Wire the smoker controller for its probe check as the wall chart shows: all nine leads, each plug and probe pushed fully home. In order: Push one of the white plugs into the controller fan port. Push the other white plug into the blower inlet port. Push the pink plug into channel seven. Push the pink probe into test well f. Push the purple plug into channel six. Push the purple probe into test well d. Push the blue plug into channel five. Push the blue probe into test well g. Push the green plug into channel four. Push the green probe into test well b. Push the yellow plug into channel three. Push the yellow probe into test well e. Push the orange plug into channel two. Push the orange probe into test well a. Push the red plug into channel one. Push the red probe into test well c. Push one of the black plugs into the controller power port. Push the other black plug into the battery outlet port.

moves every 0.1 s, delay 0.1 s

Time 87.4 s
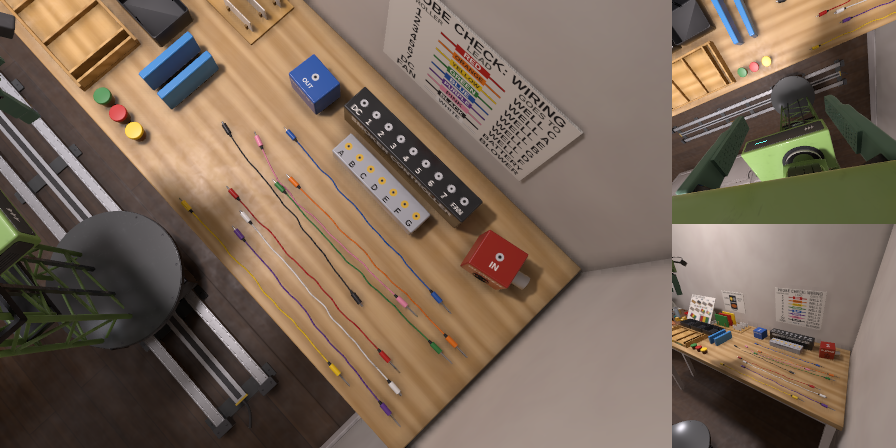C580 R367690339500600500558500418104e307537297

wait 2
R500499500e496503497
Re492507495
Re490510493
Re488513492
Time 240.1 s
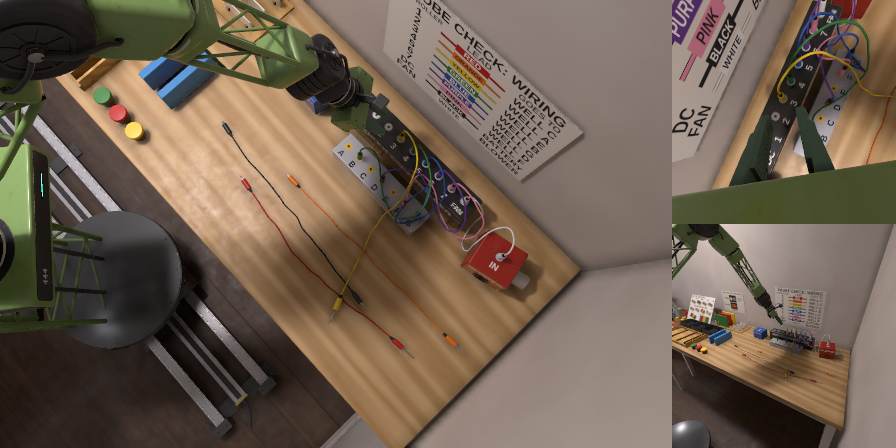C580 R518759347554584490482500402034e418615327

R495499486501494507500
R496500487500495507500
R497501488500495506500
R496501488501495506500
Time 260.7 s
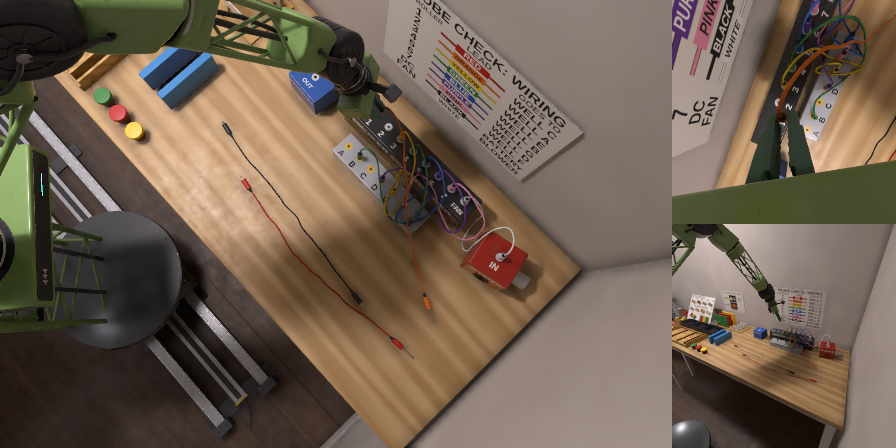C580 R518755352543590491480500402011e417615329

R512506505499496491500
R510509504499497492500
R508514503499498494500
R505522502499498496500
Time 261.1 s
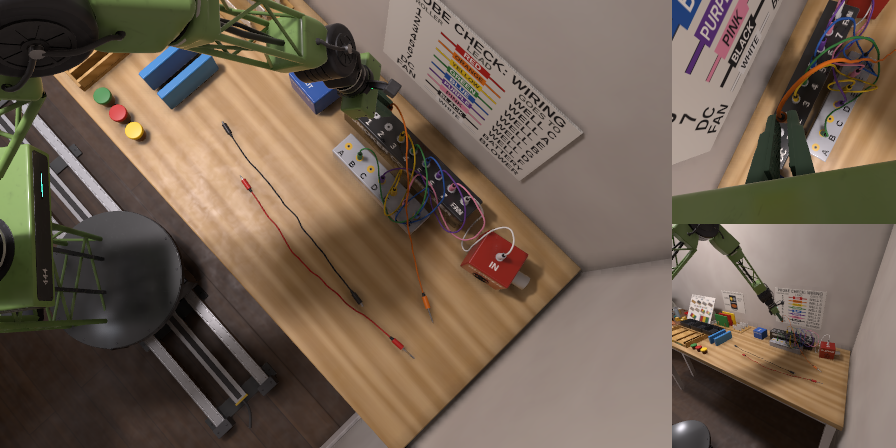C580 R523758354554584492486500401011e419618331

R503529501
R501530500
R500526500
R500520500
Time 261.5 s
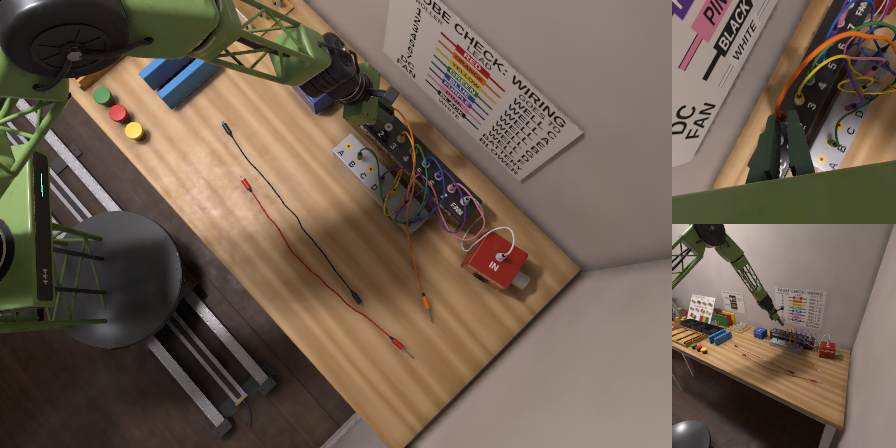C580 R524770354556582492487500401011e425625334

R500514500
R500507499
hold
R500501500
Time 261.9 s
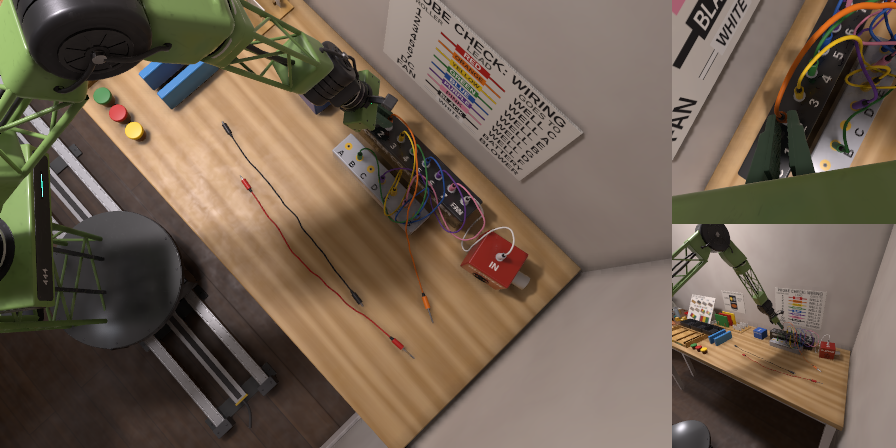C580 R524775354556582492487500401011e427628334

hold
R500500500
hold
hold
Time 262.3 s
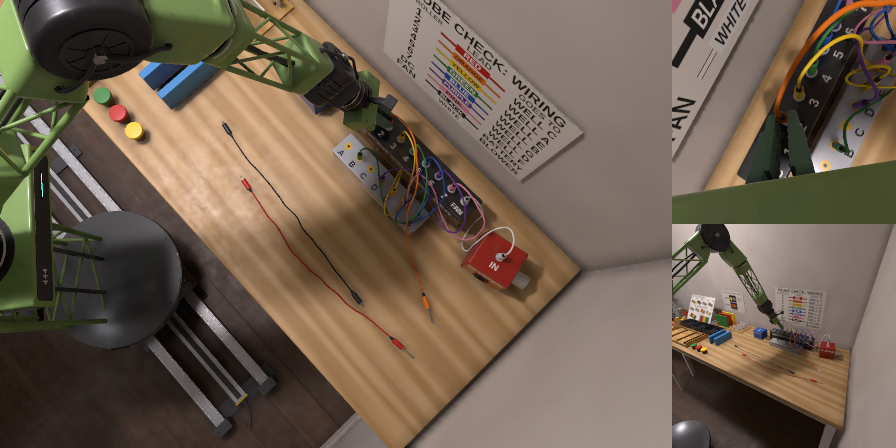C580 R524775354556582492487500401011e427628334

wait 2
R500500500500500499500
R501500501500500498500
R501501501500500497500
R500502500
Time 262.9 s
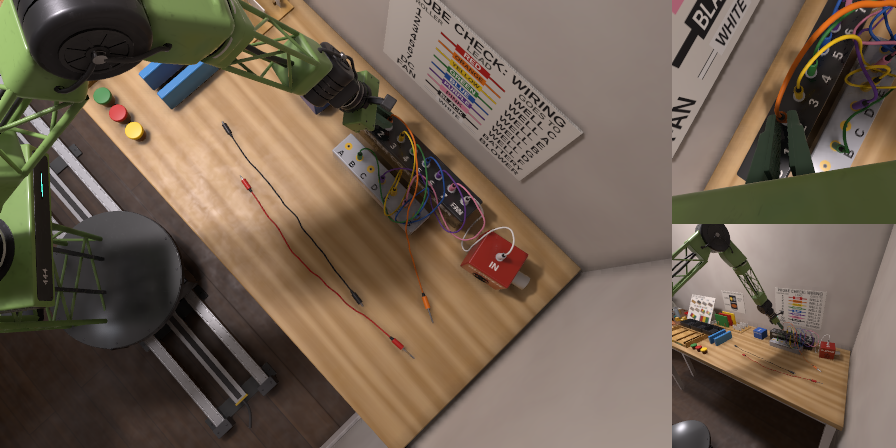C580 R524775354558581492487500401011e427628335

R500505499500500499500
R500508499
R500511500
R500512500
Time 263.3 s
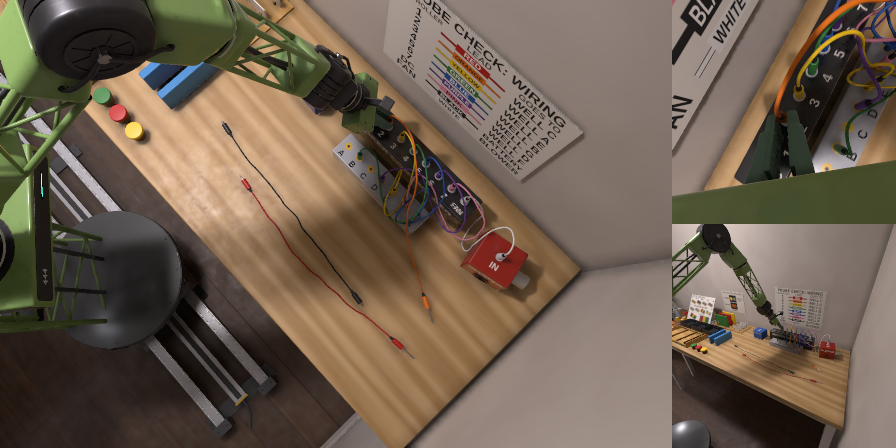C580 R524777354559580492487500401011e429630335

R500513500
R500513500
R500512500
R500508500
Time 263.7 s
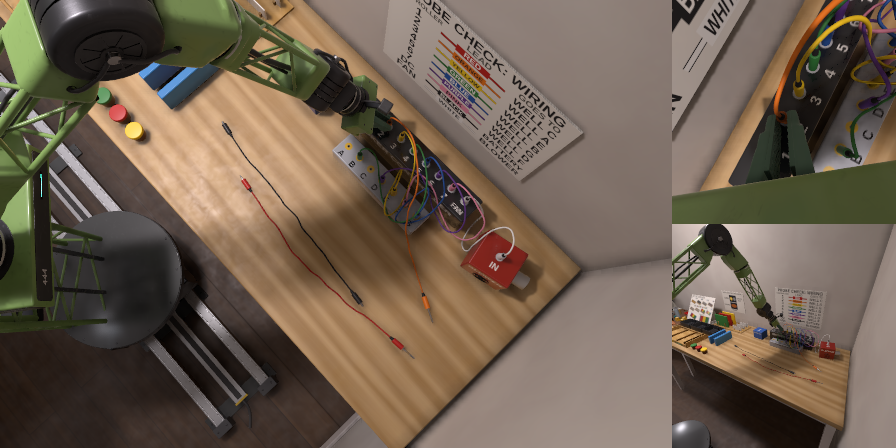C580 R524780354560579492487500401011e430632336

hold
hold
R500506500
R500503500
R500501500
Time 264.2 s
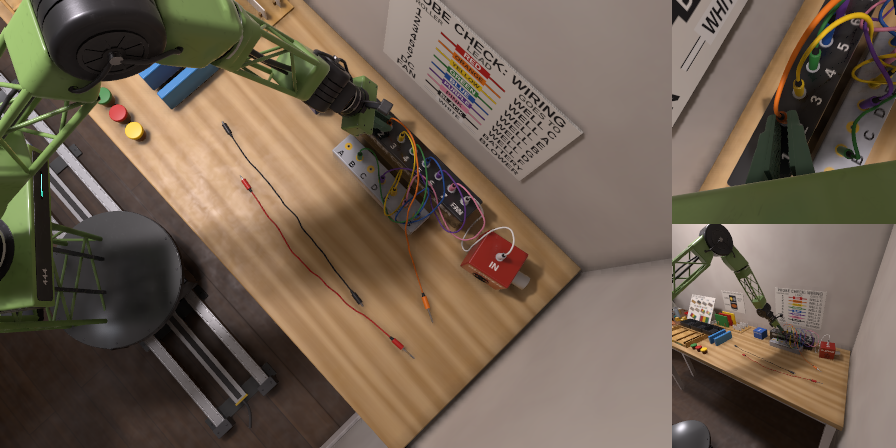C580 R524780354560580492487500401011e430632336

R500499500
R500498500
hold
hold
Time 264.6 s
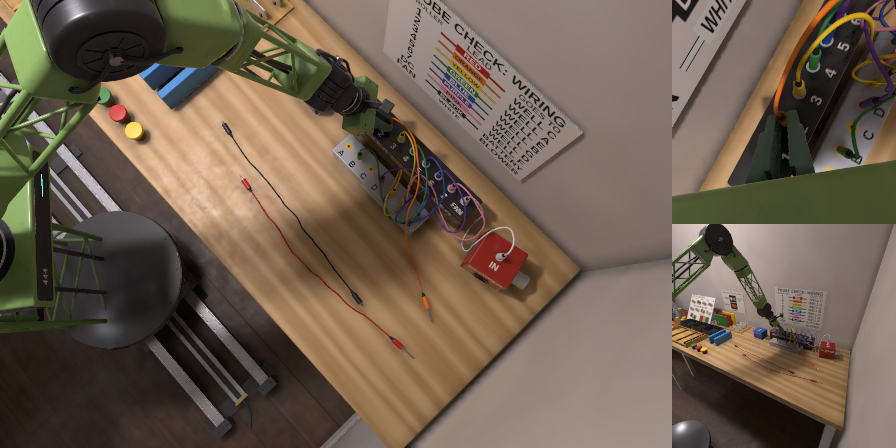C580 R524780354559580492487500401011e430632336

R500498500500500500513
hold
hold
hold
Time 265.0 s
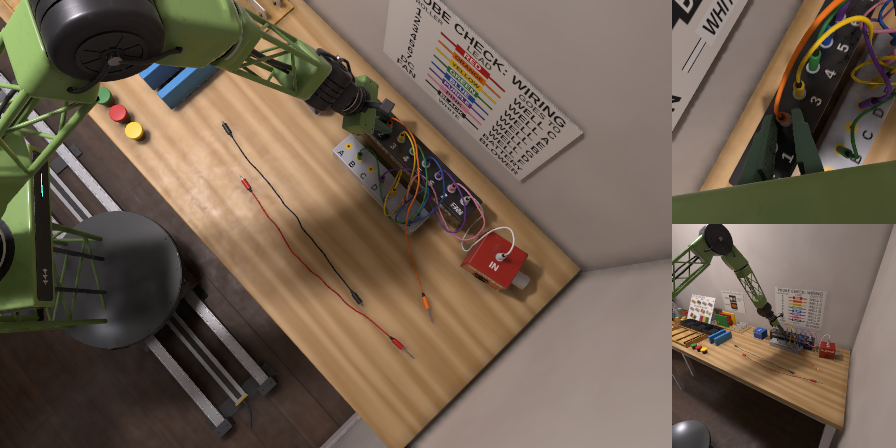C580 R524779354559580492487500401024e429631336

R499499500
R496495500
R492487501
R486476502
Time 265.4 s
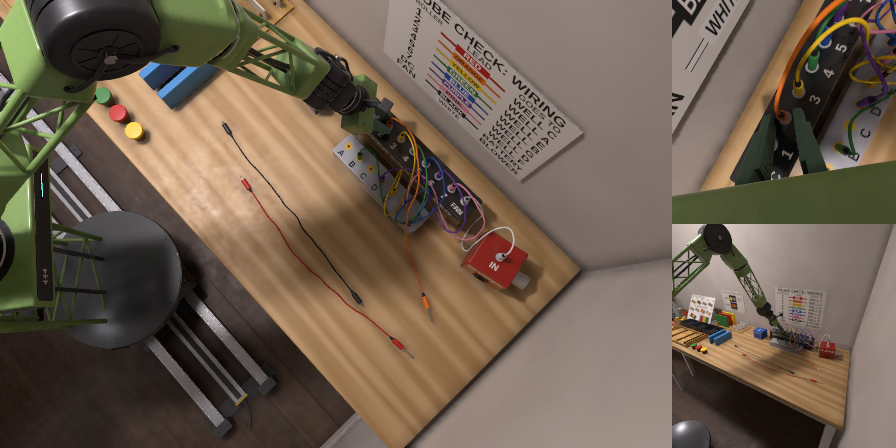C580 R523777355559580492487500401024e427629335

R481466502
R479460503
R480455503500500500500
R485450502
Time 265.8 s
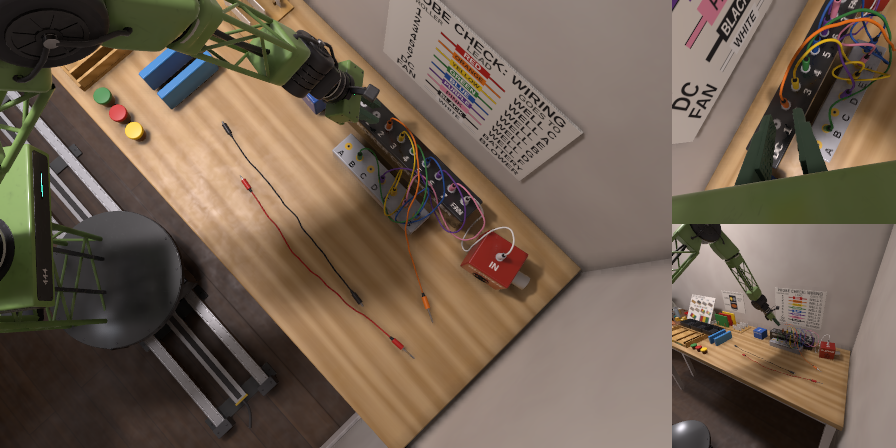C580 R514760356559580493487500401024e415615333

R490453500500500500510
R496464500
R500479499500499501500
R501490497500498502500
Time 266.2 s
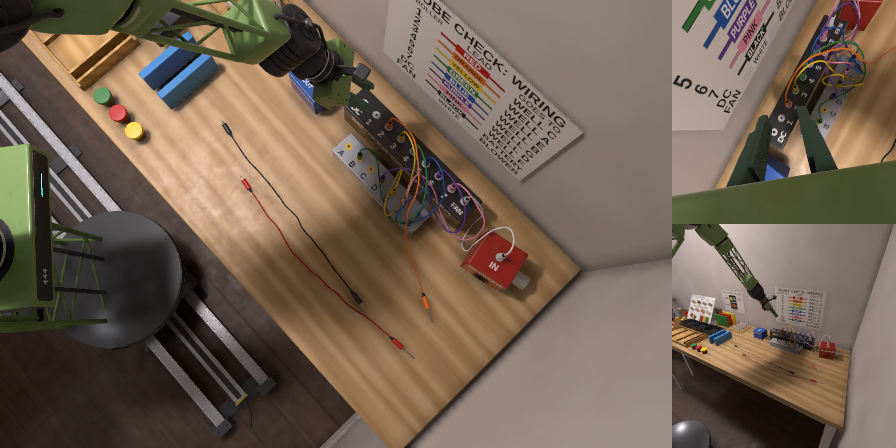C580 R512744356559580493488500401034e406605330

R502497493500497503500
R503500491500495505500
R503501490501494505500
R504500489501494505500
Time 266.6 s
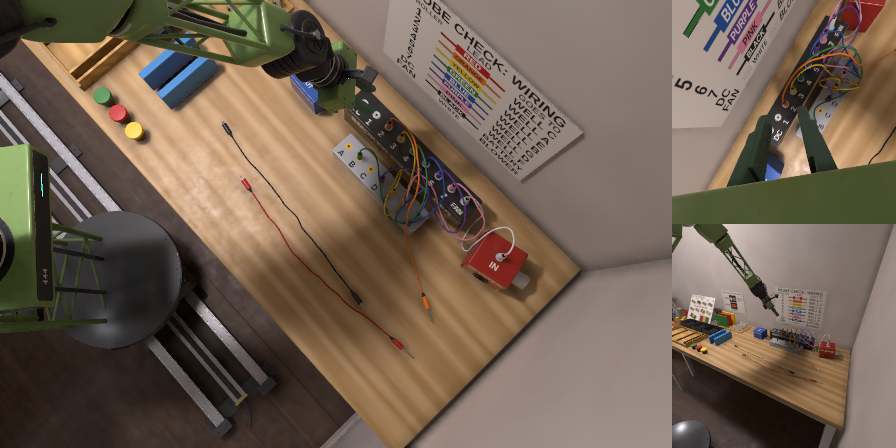C580 R513743352555584497495500400034e406605325

R504500489500493505500
R503500490500493505500
R502500490500494505500
R503500490499494505500
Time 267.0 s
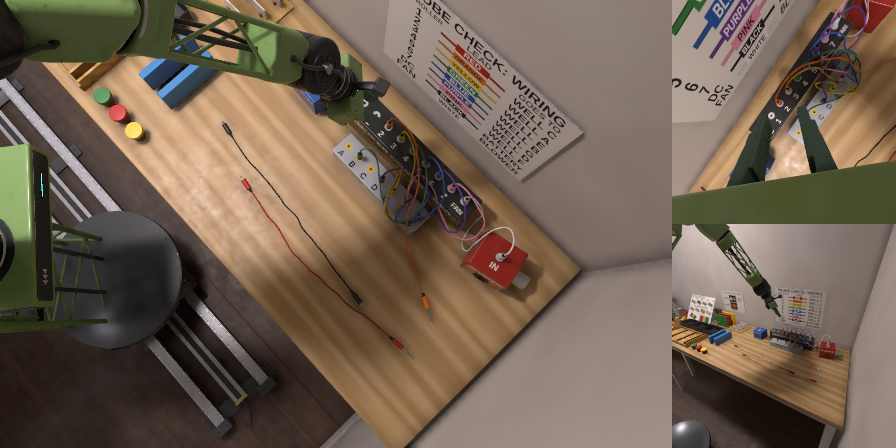C580 R514743348548588502504500400034e408604320

R503501490499494505500
R503501489499493505500
R504500487499492506500
R505500485499491508500
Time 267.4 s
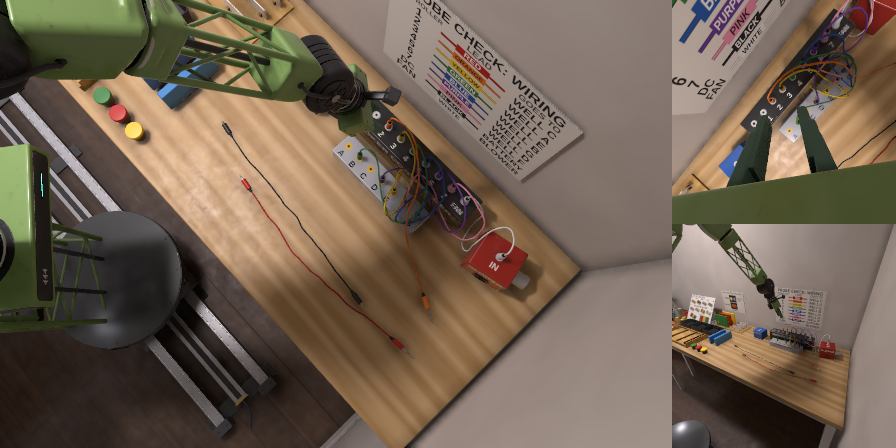C580 R516743343541591505514499401034e410605316

R506501481499489509500
R507501477497485511500
R508500471496482513500
R511501463493478516500
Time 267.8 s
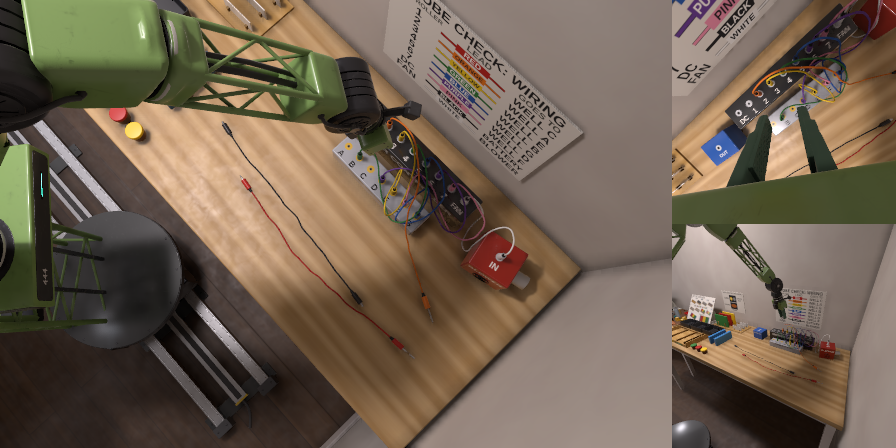C580 R518743333524597509535500406034e416609308

R512501455490474519500
R515501451487472520500
R515501448484470519500
R515501446481469517500
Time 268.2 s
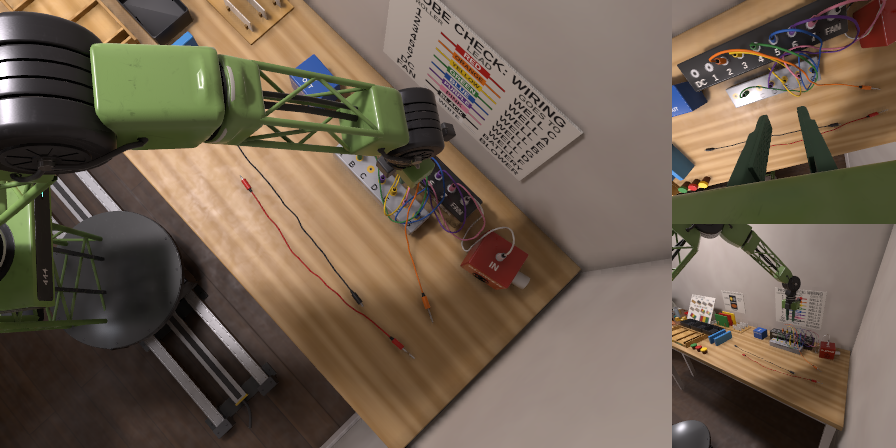C580 R524743312495600495570500429034e430621302

R516501445479469515500
R517500445477470513500
R518500446476470510500
R518504446474469507500
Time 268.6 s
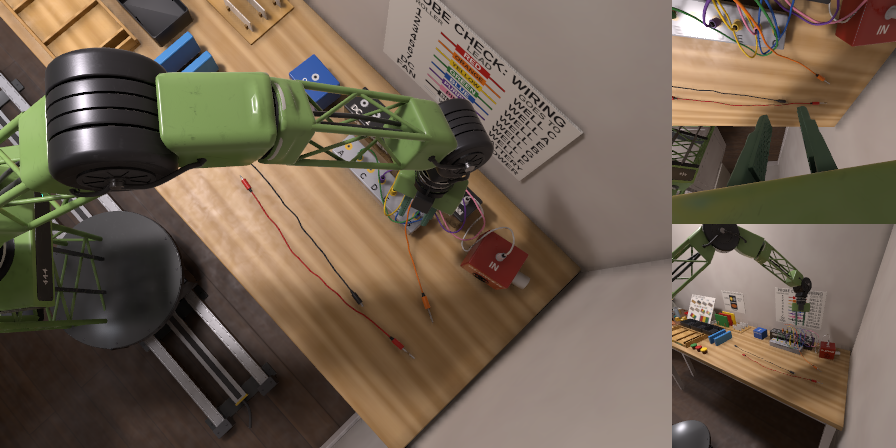C580 R531744289485590460594500467034e439632301

R518508447474469504500
R517517452476472501500
R516524457478475499500
R514529464481477498500
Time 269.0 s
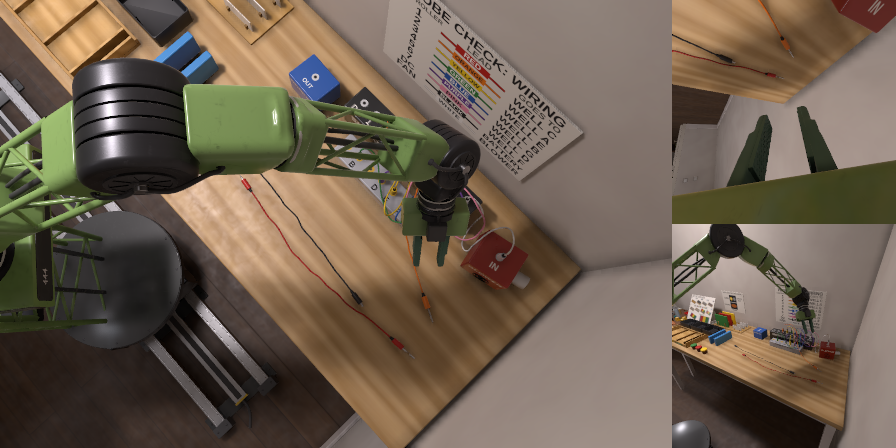C580 R538750267505571430600500507034e443637300

R512534471484480497500
R509538480489486496500
R506540490494492497500
R502540497
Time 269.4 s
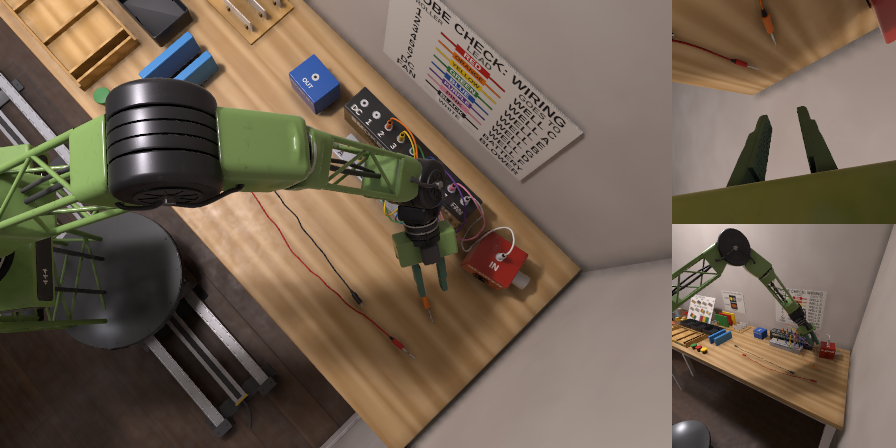C580 R542766258522558422596500528034e449645299

R500539500
R500538501500499500500
R500534501
R500528500
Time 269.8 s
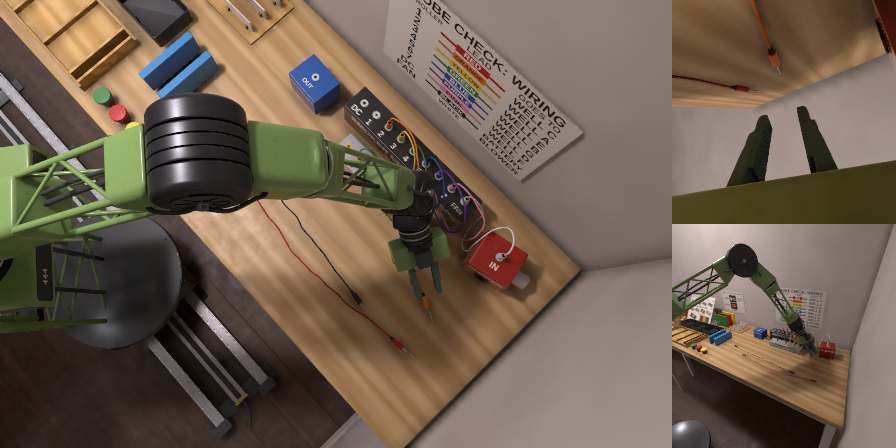C580 R542782258524557422596500529034e455656300

R500521500
R500514500
R500507500
hold
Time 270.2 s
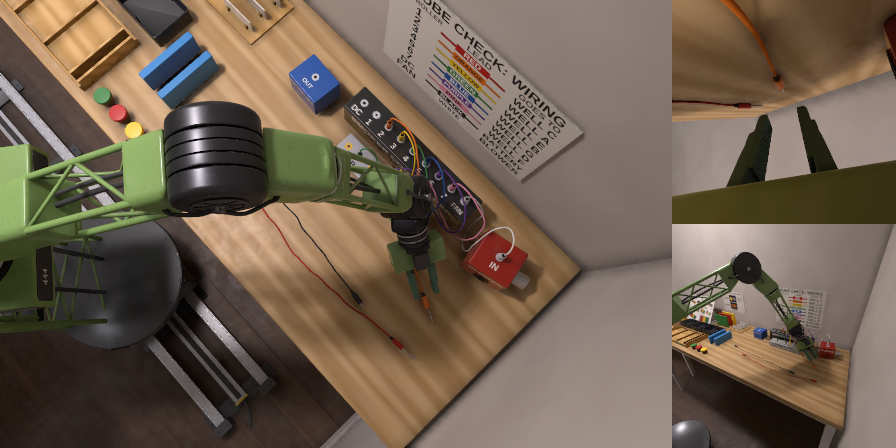C580 R542789258524557422596500529034e457661300

R500501500
hold
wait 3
R501502498501500500488
R502506496
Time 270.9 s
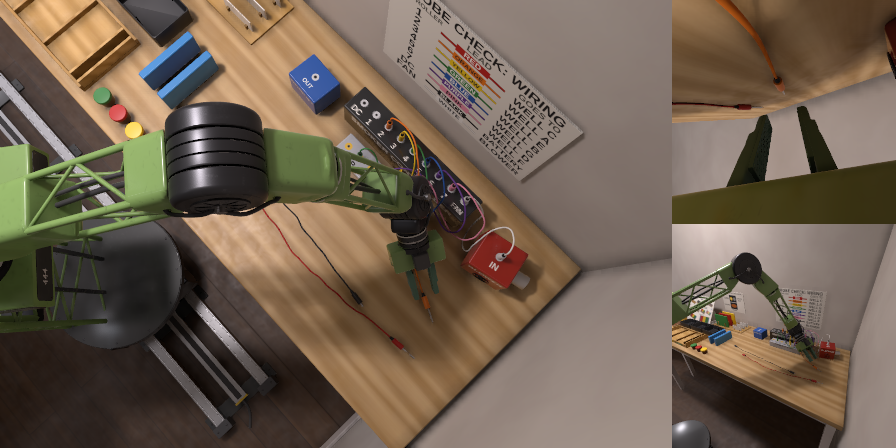C580 R542789257524558422596500529034e457661300

R503513492502501501500
R504519489503501501500
R504520490503500501500
R502518494
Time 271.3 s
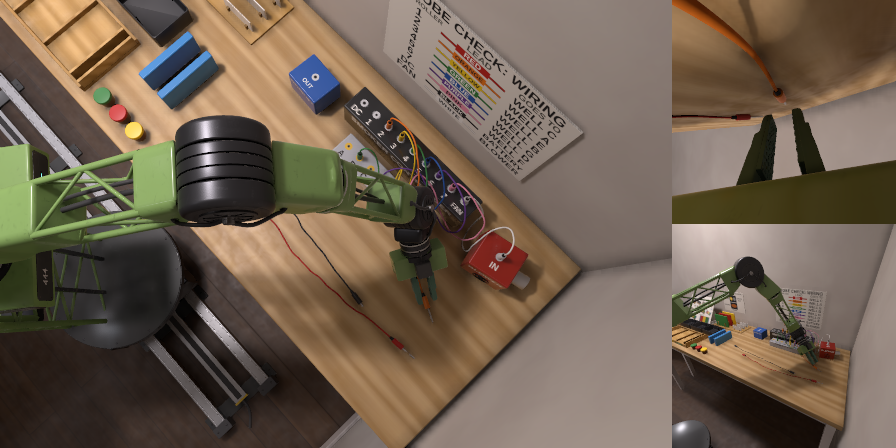C580 R543796253522561424596500528022e460666296

R501515498501500500500
R501512499
R500506500
R500503500500500500478
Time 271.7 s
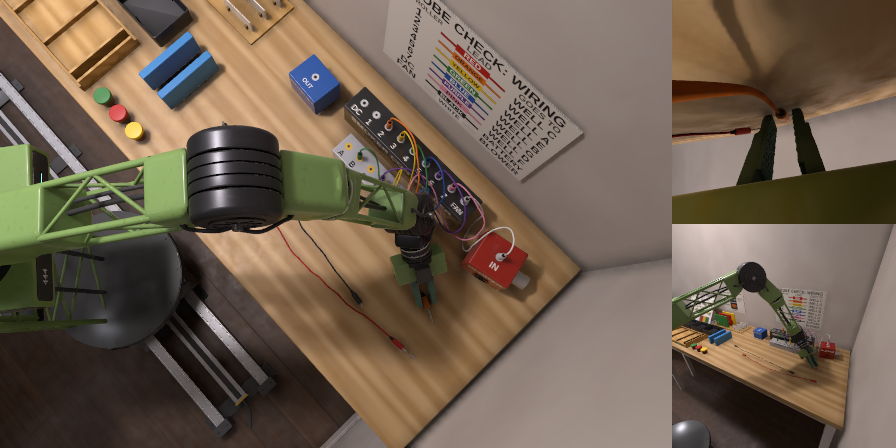C580 R544801253522561424596500528022e461669296

R500501499
R500502499
R500501499
hold
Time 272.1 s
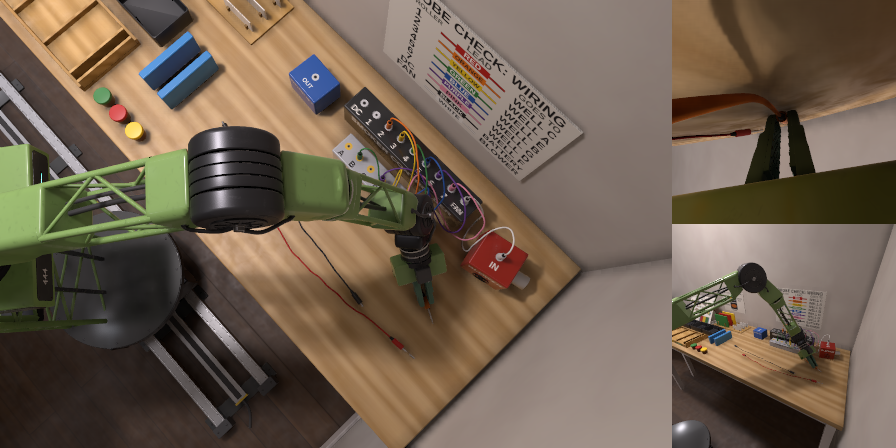C580 R544802252522561424596500528011e461670295

hold
R500498500
R500493500
R500481501
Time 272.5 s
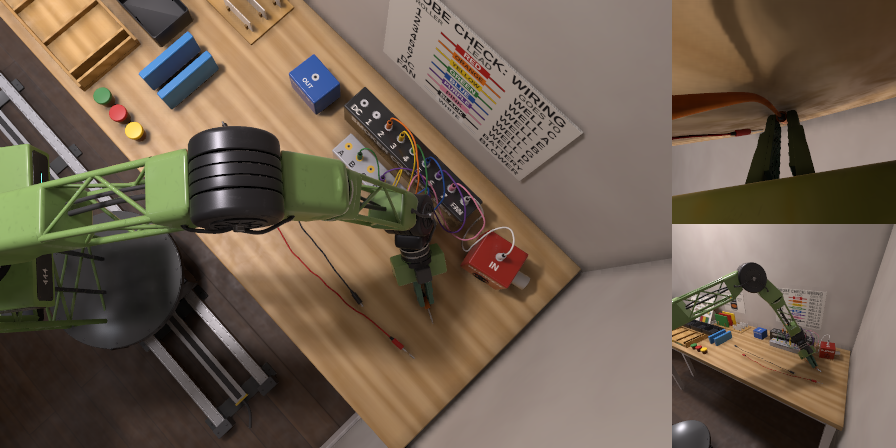C580 R544800252522561424596500528011e461669295

R499469503501501501500
R497461512505503502500
R495459522509506502500
R493458534513510503500
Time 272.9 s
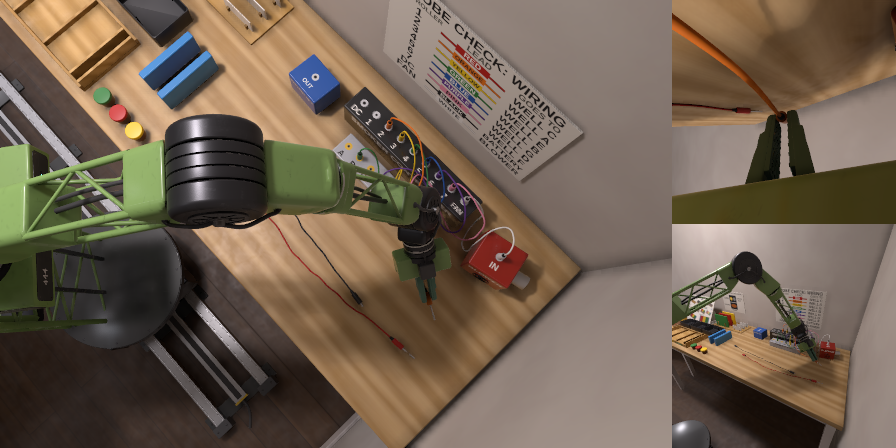C580 R542785257518567428597500524011e455656297

R491460543517512503500
R490462551520514503500
R489462556522516502500
R489471559523516501500
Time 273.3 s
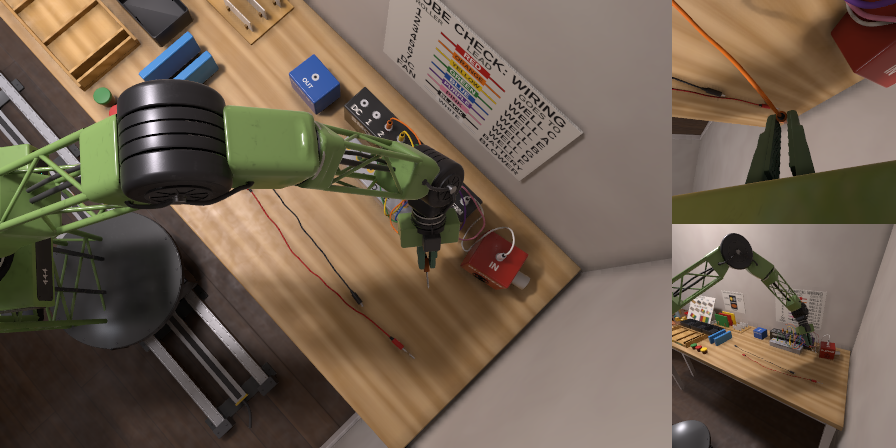C580 R538768278503585447600499503011e447643301

R488482559524516500500
R488493558524516499500
R487498557523516498500
R485501555523516496500
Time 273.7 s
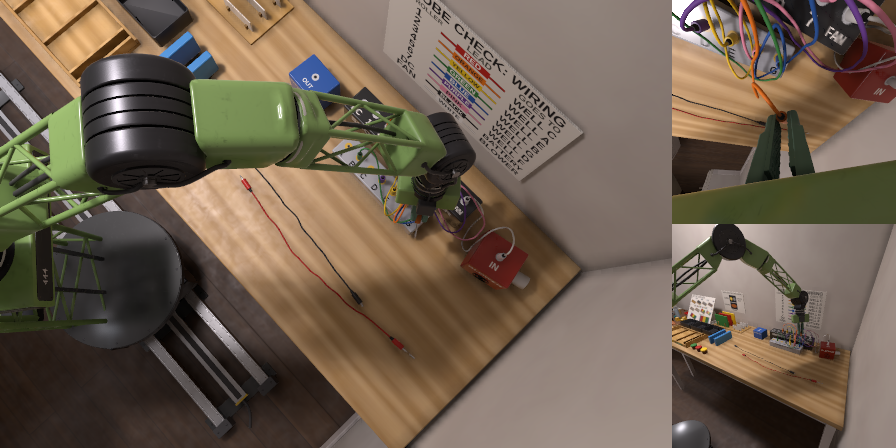C580 R533763303496597478598499480011e442636304

R483501553523516494500
R480500549523516492500
R478500547522516492500
R476500540520514492500
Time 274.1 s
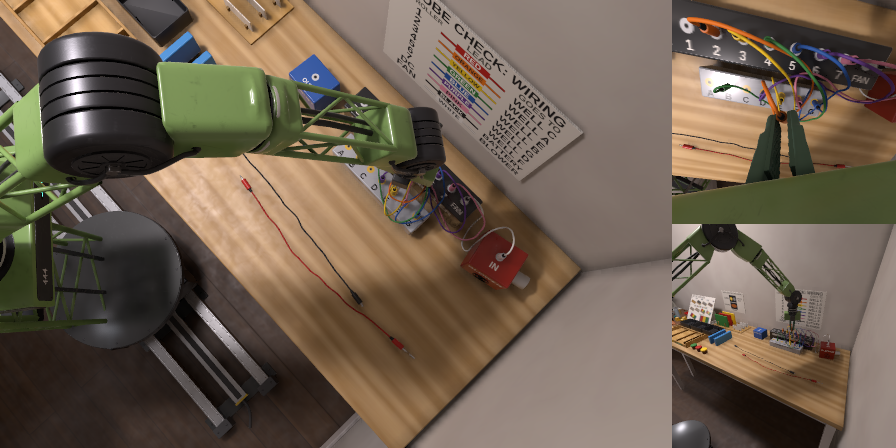C580 R525763325506599510590499457011e434626305

R476500533518513491500
R477500524514511492500
R480500518511509494500
R482501515509507495500
